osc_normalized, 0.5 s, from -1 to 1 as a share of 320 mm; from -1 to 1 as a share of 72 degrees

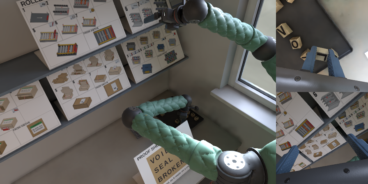R 589 440 945, 69 52 -51, 29 -84 -46, 110. L 762 216 66, 0 0 -100, -92 38 0, 25. Base. Camera -372 644 1442, 74 -8 -67, -15 -99 -5

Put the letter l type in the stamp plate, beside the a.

[-0.001, 0.004, -0.001, 0.000, 0.000, 0.000, -1.00, 0.062, 0.301, 0.073, -0.004, -0.002, 0.222, 1.00, 0.000, 0.000, 0.000]
